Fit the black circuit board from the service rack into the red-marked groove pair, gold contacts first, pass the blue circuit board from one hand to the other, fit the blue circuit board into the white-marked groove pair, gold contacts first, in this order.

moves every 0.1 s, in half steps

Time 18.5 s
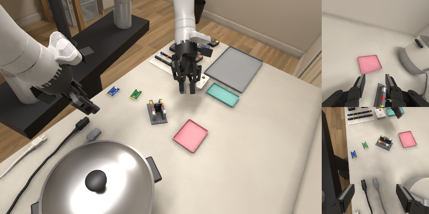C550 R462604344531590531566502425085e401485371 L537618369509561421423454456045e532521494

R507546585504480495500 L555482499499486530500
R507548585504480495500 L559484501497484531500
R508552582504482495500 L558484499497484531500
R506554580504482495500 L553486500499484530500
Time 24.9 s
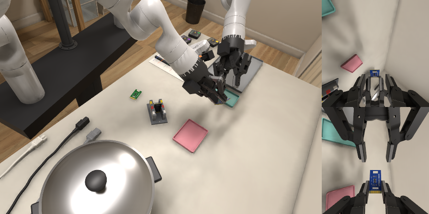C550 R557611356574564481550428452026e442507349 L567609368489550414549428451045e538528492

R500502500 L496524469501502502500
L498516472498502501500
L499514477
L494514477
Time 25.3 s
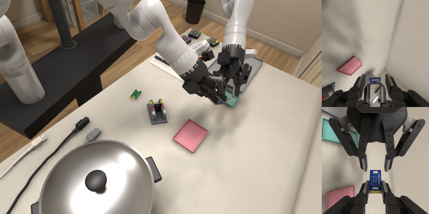C550 R557611356574564481550428452026e442508349 L566614362487550415550429450045e539534486

L495506486
hold
hold
L499500498500500500460
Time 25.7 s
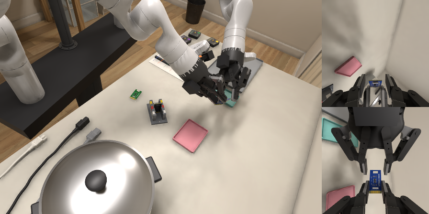C550 R557611356574564481550428452026e442508349 L566615360487550414550429451045e538535485

L499500498500500500460
L500500500500500500460
hold
L500500500500500500465
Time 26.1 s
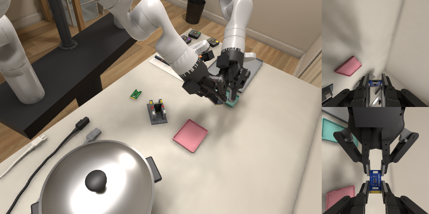C550 R557611356574564481550428452026e442508349 L566615360487550415550429451027e538535485

hold
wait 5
R500500500500500500516
hold
hold
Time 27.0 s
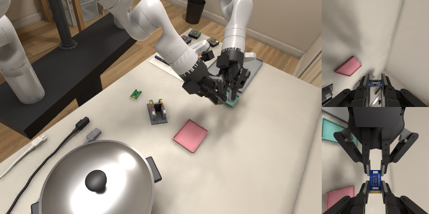C550 R557611356574564481550428452026e442508349 L566615360487550414550429451027e538535485

hold
hold
hold
R489492502e491496497
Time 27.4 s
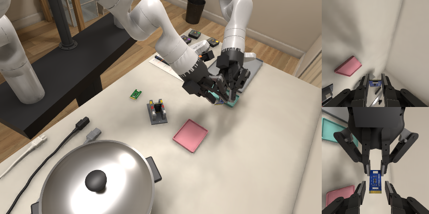C550 R557611356574564481550428452043e442508349 L566615360487550415550429451027e538535485

R473476506
R461464510
R459464511
R470476509
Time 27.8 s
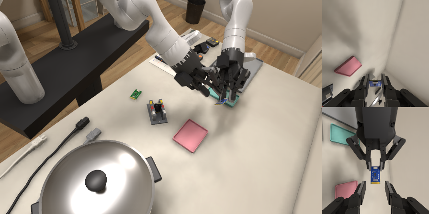C550 R549605358575564482550428452043e434501352 L566615360487550414550429451027e538535485

R487488502
hold
hold
hold
hold
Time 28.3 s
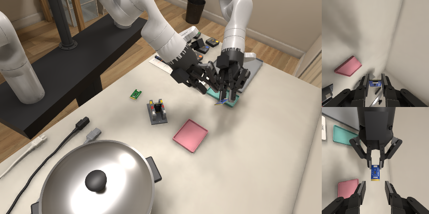C550 R548603358574564481550428452043e432500354 L566615360487550415550429451027e538535485

R489490481500500500508 L494500502500504493500
R478480457500500500521e463486492 L486500500502508484500
R467470430e444480489 L474500501501510477500
R461468425502500499535 L467500501502514472500
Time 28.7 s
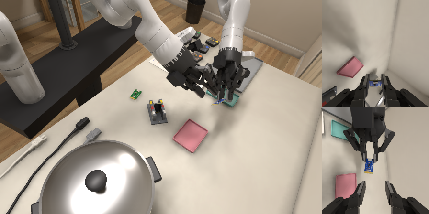C550 R543599350574564481550428452048e425497352 L563615360488552415539424448027e537533485

R460464423 L467500501501514470500
R463472428 L471500500502514472500
R472476441501500502510 L474502501502514474500
R480480456500500500500e495480559 L476502500501512477500
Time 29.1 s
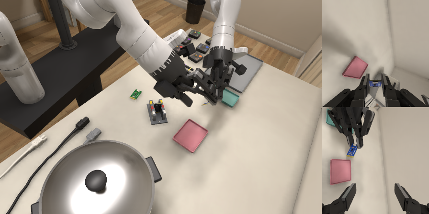C550 R535593334574564481550428451084e416491359 L556615360491555417515419444027e534529486

R484480470e499486544 L477502501501512477500
R487490477 L471500500502514474500
L468500503503514469500
L465502502502516467500
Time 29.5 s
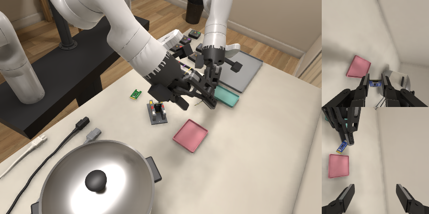C550 R533590329575564482549428452085e415489364 L550616361494558419492419442027e531525487

L467502501502516467500
L468500503503516469500
R500500500 L464502500503516469500
L463500499502516467500
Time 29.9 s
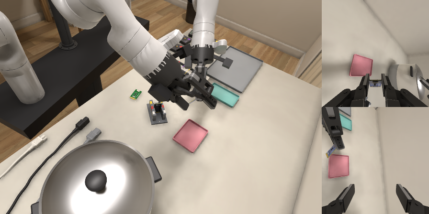C550 R533590329575564481549428452085e415489364 L542616361498560420465425444027e529522487

L465500502502516467500
R500500500 L468502503502516467500
L467502501500516468500
L466500499500516468500
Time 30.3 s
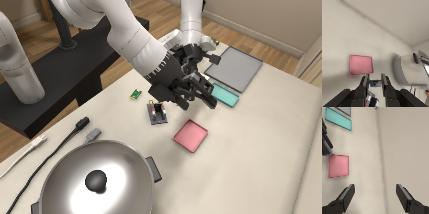C550 R533590329575564481549428452085e415489364 L534616361504561421440438450027e528521488

L467502501502516467500
L464502500503516469500
L467502501503516469500
L467502501502516467500
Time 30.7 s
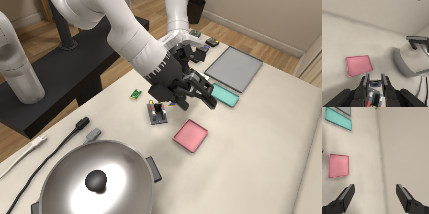C550 R533590329575564481549428452085e415489364 L527616361509561421421456458027e524518486

L465502502502516467500
L464500500502516467500e475490485
L467500501502516467500
L468504503502516467500
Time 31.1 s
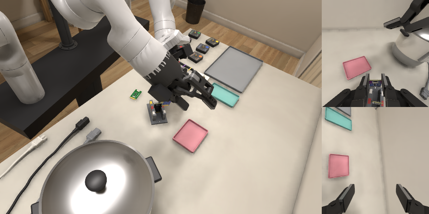C550 R533590329575564481549428452085e415489364 L519617362514559420407479469027e518516482

L468504500502516467500
L473510499502514474500
L481520501502508482500
L491532501500504490500
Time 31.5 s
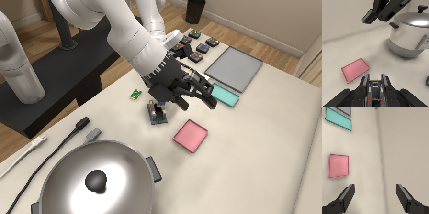C550 R533590329575564481549428452085e415489364 L513619362517557419402499478027e513516478

L493540500
L500530500
hold
L500500500
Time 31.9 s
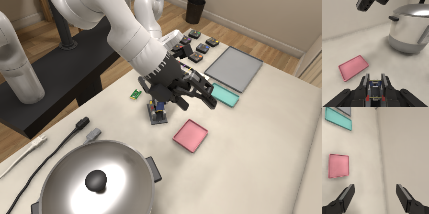C550 R533590329575564481549428452085e415489364 L513625362517556419402500479027e516520475

hold
hold
L500502500503500501500
L499504498
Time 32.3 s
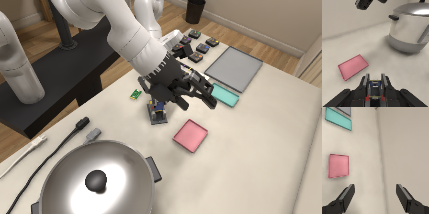C550 R533590329575564481549428452085e415489364 L512625362517557420402500479027e515520475

L501504497502500499500
L502508499
L500510500
L498510501
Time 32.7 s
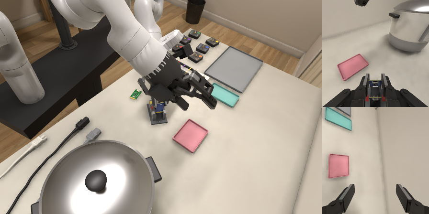C550 R533590329575564481549428452085e415489364 L513627361518558420402501479027e515521474

L498506501
hold
L498502501
hold
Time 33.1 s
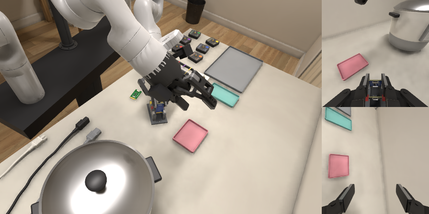C550 R533590329575564481549428452085e415489364 L512627361518557420402501479027e515521474

hold
L500506500
L500514500
L500520500
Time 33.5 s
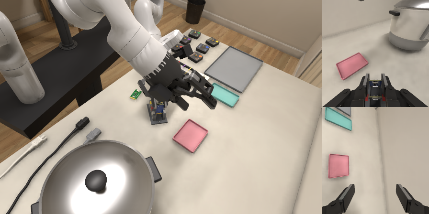C550 R533590329575564481549428452085e415489364 L513629362518558420402501479027e516522473

L500522500
L500520500501502502500
L500520500
L500514500
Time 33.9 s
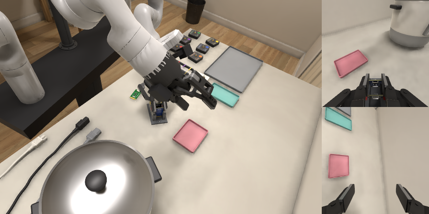C550 R533590329575564481549428452085e415489364 L513634361517558420402501479027e517526471

L500512500
L500508500e509510499
Le504506499
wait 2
L498504501500500500512
